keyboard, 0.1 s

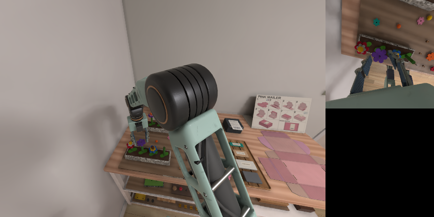R -132 539 424, -1 100 0, 93 1 37, 60. Base. Camera 719, 0 58 82, 100 0 0

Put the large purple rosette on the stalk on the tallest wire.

> z3
